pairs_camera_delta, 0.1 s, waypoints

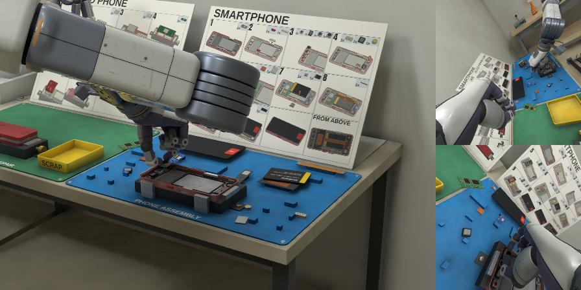R -99 37 1370, 16 95 26, 54 -31 78, 4, tips 18 33 107, 18 59 108, 6 45 65, -10 42 58, -22 41 52. L -297 -222 1515, 19 95 25, -93 9 35, 0, tips 14 -39 123, 22 -48 125, 4 -49 124, -12 -51 122, -28 -53 110. Base. Camera 561, -1 -93 -36

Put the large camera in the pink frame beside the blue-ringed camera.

R: position x=+0 y=+2 z=+1 rotation rx=+0.0 ry=+1.4 rz=+0.5 grip=-4 thumb thumb_x=+0 thumb_y=+3 thumb_z=-2 index index_x=+1 index_y=-4 index_z=-2 middle middle_x=+0 middle_y=+0 middle_z=+0 ring ring_x=+0 ring_y=+0 ring_z=+0 little little_x=+0 little_y=+0 little_z=+0 | L: position x=+0 y=+1 z=+0 thumb thumb_x=+0 thumb_y=-3 thumb_z=-1 index index_x=+1 index_y=-2 index_z=+0 middle middle_x=+0 middle_y=+0 middle_z=+0 ring ring_x=+0 ring_y=+0 ring_z=+0 little little_x=+0 little_y=+0 little_z=+0 | base forward=+0 left=+0 turn_left=+0.0
